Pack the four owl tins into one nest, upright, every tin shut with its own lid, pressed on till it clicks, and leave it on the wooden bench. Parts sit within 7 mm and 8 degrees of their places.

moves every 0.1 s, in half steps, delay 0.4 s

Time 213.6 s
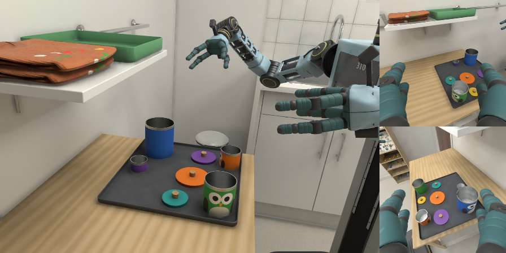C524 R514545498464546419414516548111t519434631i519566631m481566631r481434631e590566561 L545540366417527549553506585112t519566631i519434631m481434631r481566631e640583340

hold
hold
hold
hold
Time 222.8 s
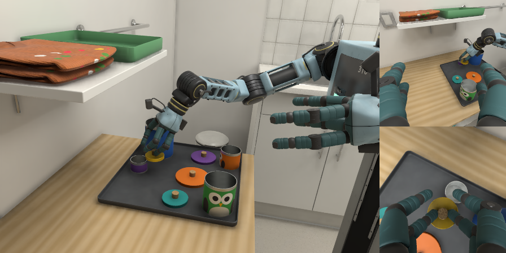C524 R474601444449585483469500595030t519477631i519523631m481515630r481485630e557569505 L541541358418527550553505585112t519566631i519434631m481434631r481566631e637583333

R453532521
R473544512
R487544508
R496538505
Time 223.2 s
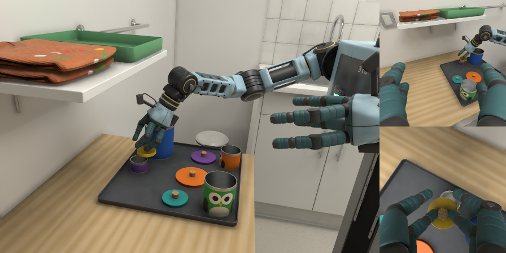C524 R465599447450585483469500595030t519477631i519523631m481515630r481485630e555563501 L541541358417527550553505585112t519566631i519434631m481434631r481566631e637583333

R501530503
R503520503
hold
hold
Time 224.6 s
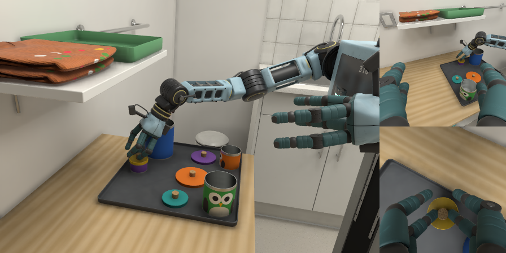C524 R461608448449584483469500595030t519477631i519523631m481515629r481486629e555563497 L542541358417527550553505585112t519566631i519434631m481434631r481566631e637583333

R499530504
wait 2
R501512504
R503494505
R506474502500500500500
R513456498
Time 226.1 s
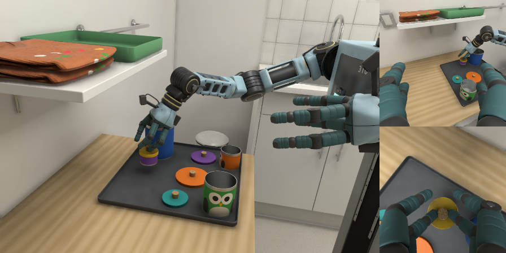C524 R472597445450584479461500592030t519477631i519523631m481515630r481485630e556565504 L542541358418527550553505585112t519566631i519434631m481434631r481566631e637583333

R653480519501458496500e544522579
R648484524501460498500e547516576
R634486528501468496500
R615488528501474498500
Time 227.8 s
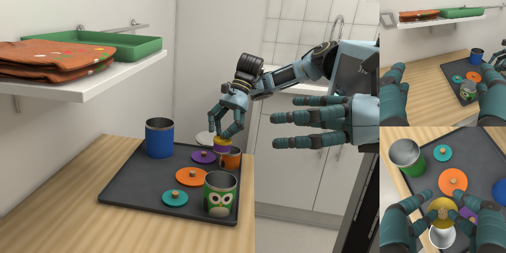C524 R527588450465584459423499564030t519477631i519523631m481515630r481485630e573574536 L541541358418527550553505585112t519566631i519434631m481434631r481566631e637583333

R528542530
R515556517501500498500
R508566507
R503568503e530520505
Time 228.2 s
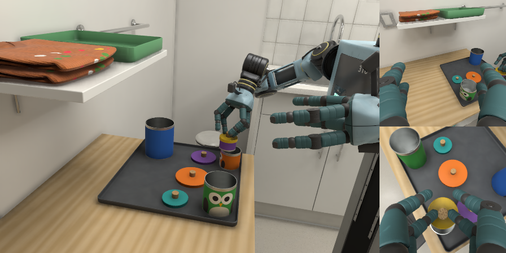C524 R533589457465584459424499564030t519477631i519523631m481515630r481485630e580573544 L542541358418527550553505585112t519566631i519434631m481434631r481566631e637583333

R504558501
R502546501
R502528501
hold
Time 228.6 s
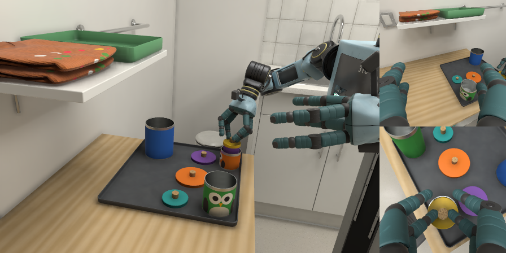C524 R536598460465584459423500564030t519477631i519523631m481515630r481485630e587574549 L541541358418527550553505585112t519566631i519434631m481434631r481566631e637583333

hold
hold
hold
R501500503m500504500r500496500
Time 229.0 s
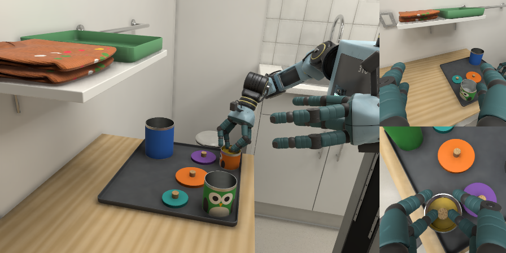C524 R536605460465584459423500564030t519477631i519523631m481515630r481485630e589576549 L542541358418527550553505585112t519566631i519434631m481434631r481566631e637583333

Rm500506500r500494500
Rm500508500r500492500
hold
Rm500500501r500500501
Rm500498501r500502501
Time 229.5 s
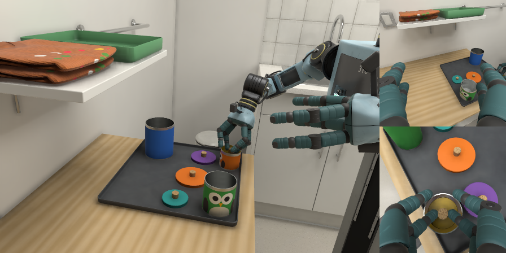C524 R536606460465584459423500564030t519477631i519523631m481517630r481483630e589576549 L541541358418527550553505585112t519566631i519434631m481434631r481566631e637583333

R502500501m500494502r500506502
Rm500495501
Rm500498500r500502500
Rm500501500r500499500
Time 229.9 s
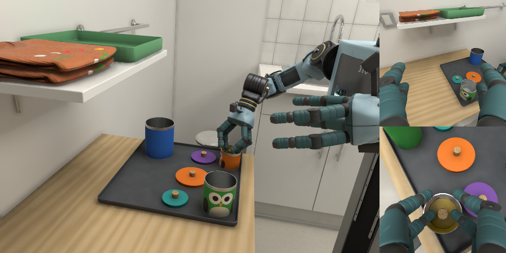C524 R536605460465584459423500564030t519477631i519523631m481520630r481480630e589576549 L542541358418527550553505585112t519566631i519434631m481434631r481566631e637583333

Rm500503499r500497499
hold
Rm500501500r500499500
hold
R502496501
R500482500
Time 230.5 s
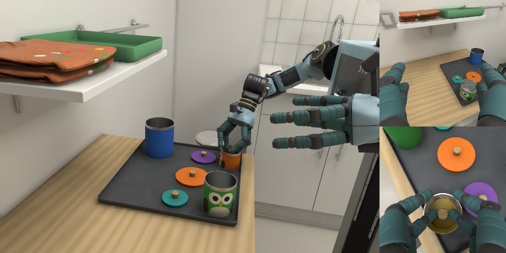C524 R536606460465584459423500564030t519477631i519523631m481519631r481481631e589576549 L541541358418527550553505585112t519566631i519434631m481434631r481566631e637583333

R495464494
R477452474500502500500
R455448450
R432456422500506500500
R416466402500508500500
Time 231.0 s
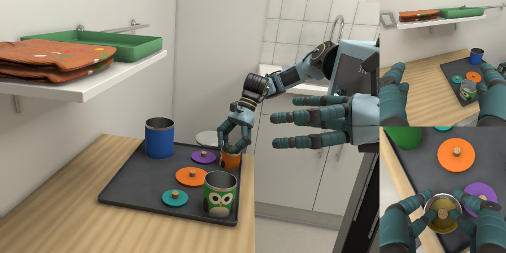C524 R536604460466584459424500564030t519477631i519523631m481519631r481482631e589575549 L542541358418527550553505585112t519566631i519434631m481434631r481566631e637583333

R405478390499510502500
R400486384499512502500
R401494382499512502500
R401502382499512502500
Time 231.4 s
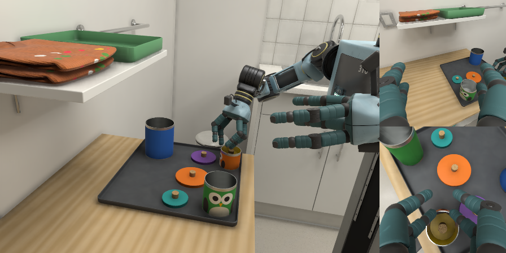C524 R527597450465585460425500566030t519477631i519523631m481519631r481482631e577578537 L541541358417527550553505585112t519566631i519434631m481434631r481566631e637583333

R400512384499512502500e450478367
R402524387499512504500
R411536396499512504500
R423546413499510504500
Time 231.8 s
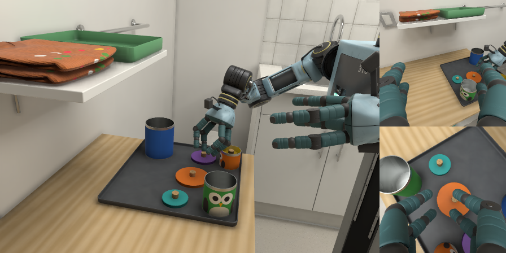C524 R511596432463585462429501571030t519477631i519523631m481519631r481482631e565576517 L541541358417527550553505585112t519566631i519434631m481434631r481566631e637583333

R446550439
R465546464
R482534484
R493520496499502502500
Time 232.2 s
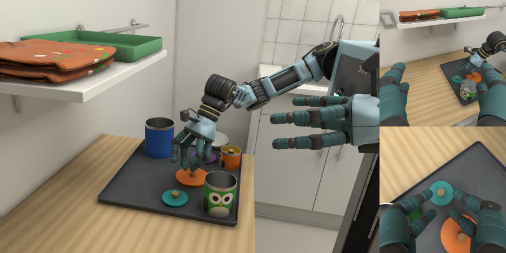C524 R497600415461585465434500575030t519477631i519523631m481519631r481482631e559572497 L541541357417527550553505585112t519566631i519434631m481434631r481566631e637583333

R498508499
hold
hold
hold
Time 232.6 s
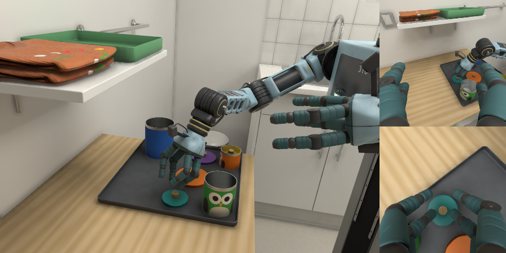C524 R493606410460585465435500576030t519477631i519523631m481519631r481482631e559571491 L541541358417527550553505585112t519566631i519434631m481434631r481566631e637583333

R503518503m500504500r500495500
R503536503
R503546503m500504500
R503544503
R503532503
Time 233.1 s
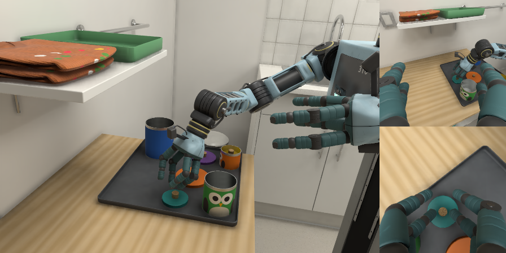C524 R492607410459585466435500576030t519477631i519523631m481519631r481482631e560571491 L541541358418527550553505585112t519566631i519434631m481434631r481566631e637583333

hold
hold
hold
hold
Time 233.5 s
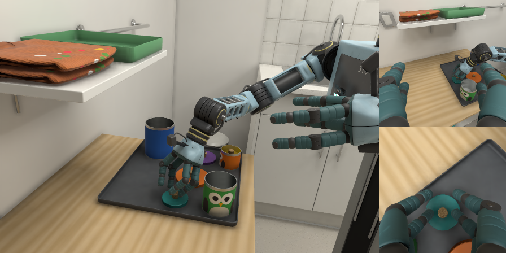C524 R493613410459585466435500576030t519477631i519523631m481523631r481477631e561573491 L541541358418527550553505585112t519566631i519434631m481434631r481566631e637583333

Rm500492500r500508500
Rm500486496r500514496
Rm500486496r500514496
Rm500486495r500514495
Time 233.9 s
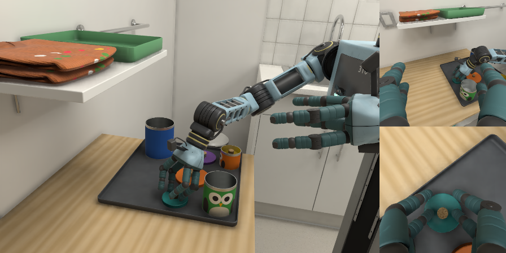C524 R493615411459585466435500576030t519477631i519523631m481523631r481477631e561574491 L541541358418527550553505585112t519566631i519434631m481434631r481566631e637583333

Rm500487495r500513495
hold
hold
hold
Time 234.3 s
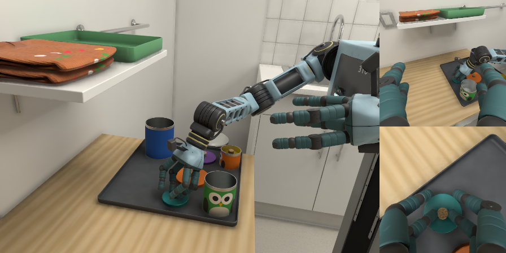C524 R493615411459585466435500576030t519477631i519523631m481515630r481485630e561574491 L541541358418527550553505585112t519566631i519434631m481434631r481566631e637583333

hold
R501476503
R505452504498498499500e494492505
R514418515497494501500e490488520
R528396532500490500500e488488538
R548392555500486500500
R568404578500482500500
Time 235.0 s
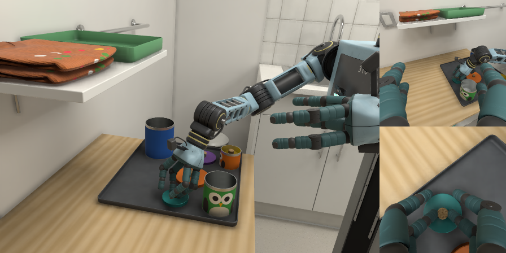C524 R493614411459585465435500576030t519477631i519523631m481515630r481485630e561573491 L541541358418527550553505585112t519566631i519434631m481434631r481566631e637583333

R586428599500480500500
R597454611500478500500
R603478617503478499500
R605498617503480499500e559524624
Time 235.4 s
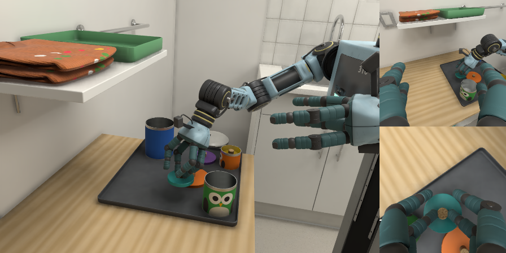C524 R497599415461584463431500573030t519477631i519523631m481515630r481485630e559572496 L541541358418527550553505585112t519566631i519434631m481434631r481566631e637583333

R600510609503482499500e566522615
R591518598501484498500
R572520577501488498500
R555518559501490496500
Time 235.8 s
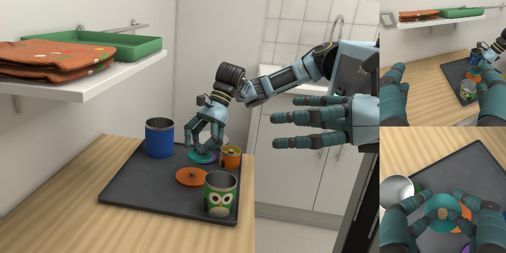C524 R513592434465584458423500564030t519477631i519523631m481515630r481485630e565576519 L542541358418527550553505585112t519566631i519434631m481434631r481566631e637583333

R535512536
hold
hold
hold
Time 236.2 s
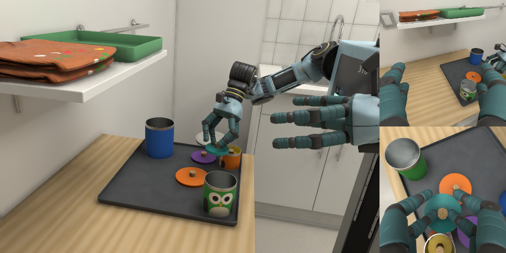C524 R525594447468584456419500558030t519477631i519523631m481515630r481485630e574578534 L542541358418527550553505585112t519566631i519434631m481434631r481566631e637583333

hold
R515502517
R531504535
R548510555
R557516564
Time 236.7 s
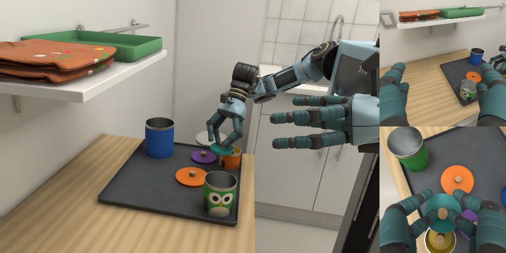C524 R527595449470584456418500557030t519477631i519523631m481515630r481485630e576577537 L541541358418527550553505585112t519566631i519434631m481434631r481566631e637583333

R550524554
R536528539
R519530521
R508528509
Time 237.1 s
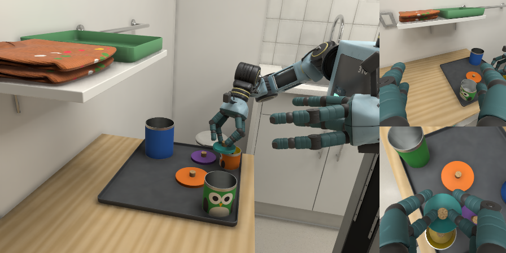C524 R531596454469584456418500557030t519477631i519523631m481515630r481485630e582576544 L541541358418527550553505585112t519566631i519434631m481434631r481566631e637583333

R505520504
R504512501
hold
hold
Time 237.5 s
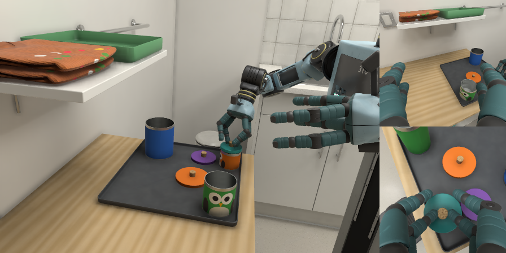C524 R536600460469584456418500557030t519477631i519523631m481515630r481485630e588574550 L542541358418527550553505585112t519566631i519434631m481434631r481566631e637583333

hold
R502510501
R500518500
R500524500
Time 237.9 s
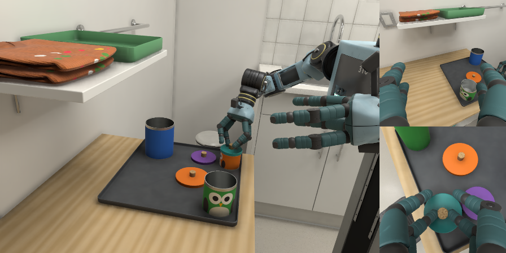C524 R536602460469584456418500557030t519477631i519523631m481515630r481485629e589574550 L542541358418527550553505585112t519566631i519434631m481434631r481566631e637583333

R500528500
R500530500
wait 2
R497530501
hold
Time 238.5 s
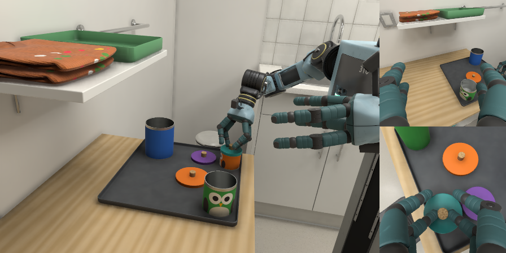C524 R537602460469584456418500557030t519477631i519523631m481515629r481486629e589575550 L542541358417527550553505585112t519566631i519434631m481434631r481566631e637583333

hold
R499512502
R501494504
R501478503
R499460497
R497438478
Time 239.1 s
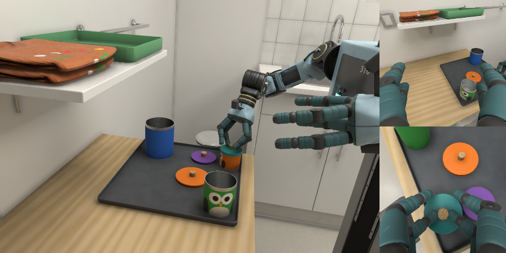C524 R537602460469584456418499557030t519477631i519523631m481515628r481486628e589575549 L542541357417527550553505585112t519566631i519434631m481434631r481566631e637583333

R494422454499498502500r500513495
R489416429499496502500
R483416409499494502500e406506401
R481418395500492500500e402498385
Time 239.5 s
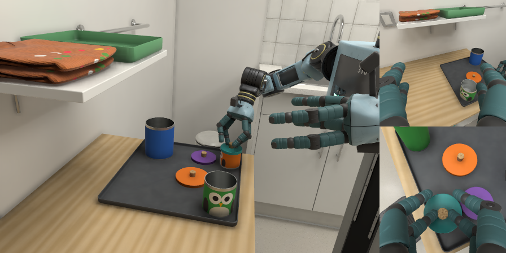C524 R536598460470585456418500557030t519477631i519523631m481515630r481485629e586574549 L541541358418527550553505585112t519566631i519434631m481434631r481566631e637583333

R479424388500492500500
R480432385500492500500
R481444387499494502500
R484460398499494502500
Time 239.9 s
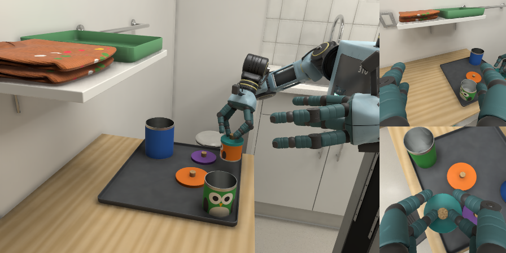C524 R534586447471584455417500555030t519477631i519523631m481515630r481485629e573575535 L541541358417527550553505585112t519566631i519434631m481434631r481566631e637583333

R486474412
R488486431
R490496451497498501500
R495500471
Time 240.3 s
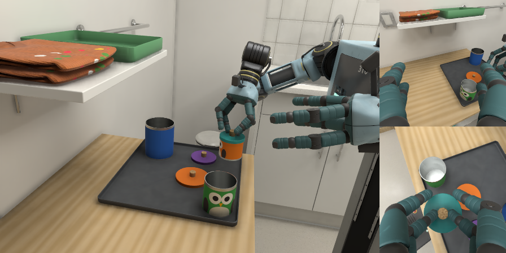C524 R530576429473585454414500552030t519477631i519523631m481515630r481485629e561571517 L541541358417527550553505585112t519566631i519434631m481434631r481566631e637583333

R498500487
hold
hold
hold
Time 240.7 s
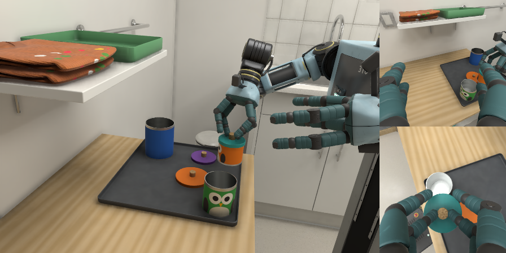C524 R529575420473585454414500551030t519477631i519523631m481515630r481485629e558568510 L541541358417527550553505585112t519566631i519434631m481434631r481566631e637583333

R496496486
R487494469e493494464
R476498442e489488442
R469508425e491488430
R469520425
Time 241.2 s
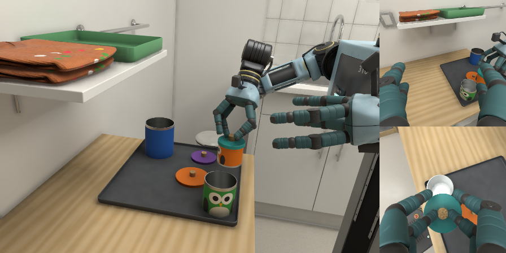C524 R528575419473584453414500550030t519477631i519523631m481515630r481485629e558568508 L541541358418527550553505585112t519566631i519434631m481434631r481566631e637583333

R473532439
R483548461
R492564481
R498574493
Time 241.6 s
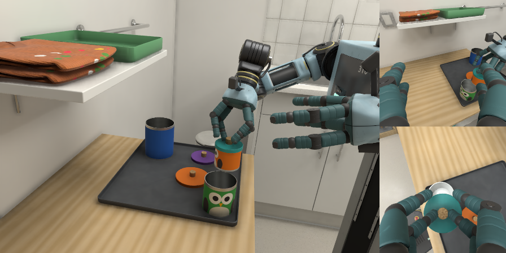C524 R525575410473584454414500550030t519477631i519523631m481515630r481485629e556566499 L541541358417527550553505585112t519566631i519434631m481434631r481566631e637583333

R502580501
R503580503
R503578503
R503566503e519530506
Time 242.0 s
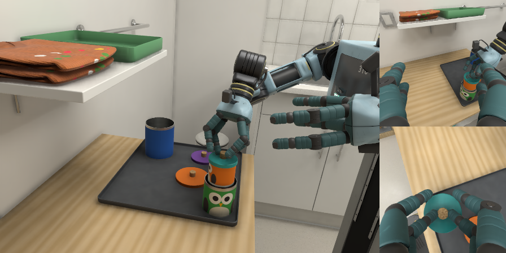C524 R522583404473584454414500551030t519477631i519523631m481515630r481485629e557568496 L541541358418527550553505585112t519566631i519434631m481434631r481566631e637583333

R501552503
R501534503
hold
hold
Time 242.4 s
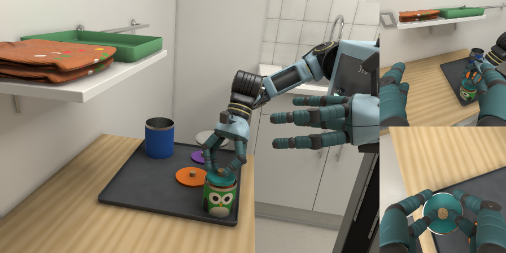C524 R522594404473584453414500550030t519477631i519523631m481515630r481485629e559572498 L541541358418527550553505585112t519566631i519434631m481434631r481566631e637583333

hold
hold
Rm500505500r500495500
Rm500508500r500492500
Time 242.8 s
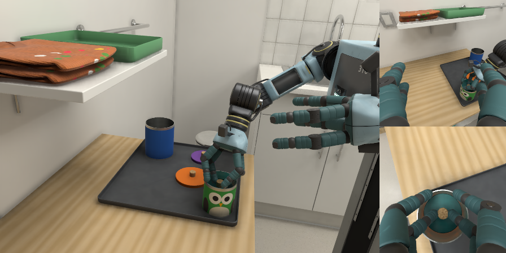C524 R522601404473584453414500551030t519477631i519523631m481515630r481485629e562575499 L541541358418527550553505585112t519566631i519434631m481434631r481566631e637583333

Rm500507499r500493499
Rm500506499r500494499
Rm500503500r500498500
Rm500502501r500500501
Rm500500502r500502502
